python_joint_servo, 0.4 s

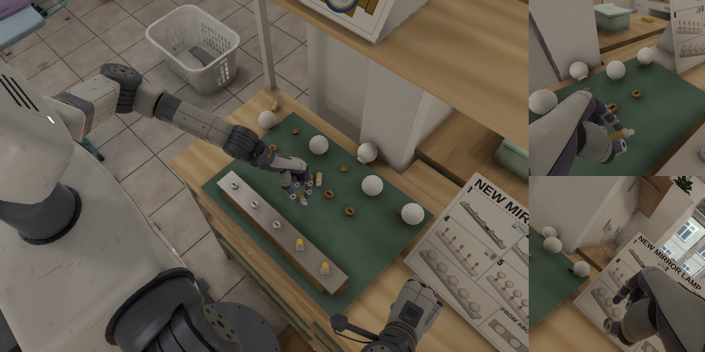R joints 15 85 -67 120 -51 -33 123, 442 -340 135, 46 10 -88, 86 19 47, 13, tips 15 27 124, 15 67 126, 6 44 74, -10 40 66, -21 39 59. L joints 49 40 -89 100 37 -28 72, 469 15 64, -21 -52 -83, -95 30 6, 3, tips 16 -34 124, 16 -60 125, 7 -44 66, -10 -42 59, -21 -40 53. Torso joints 873. Base. Camera 135 -373 1022, 27 45 -85, 74 -67 -12
right.servo_j([0.269, 1.478, -1.167, 2.103, -0.895, -0.577, 2.151])
right.gripper.move(0.013)
right.move_thumb(0.015, 0.027, 0.124)
right.move_index(0.015, 0.067, 0.126)
right.move_middle(0.006, 0.044, 0.074)
right.move_ring(-0.010, 0.040, 0.066)
right.move_little(-0.021, 0.039, 0.059)
left.servo_j([0.856, 0.694, -1.550, 1.748, 0.652, -0.480, 1.261])
left.gripper.move(0.003)
left.move_thumb(0.016, -0.034, 0.124)
left.move_index(0.016, -0.060, 0.125)
left.move_middle(0.007, -0.044, 0.066)
left.move_ring(-0.010, -0.042, 0.059)
left.move_little(-0.021, -0.040, 0.053)
torso.move(0.873)
base.move(0.000, 0.000, 0.000)

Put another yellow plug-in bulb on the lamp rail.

right.move_little(-0.022, 0.039, 0.059)
left.servo_j([0.841, 0.756, -1.501, 1.776, 0.907, -0.544, 1.415])
left.gripper.move(0.000)
left.move_thumb(0.017, -0.040, 0.123)
left.move_index(0.017, -0.054, 0.123)
left.move_little(-0.021, -0.040, 0.054)
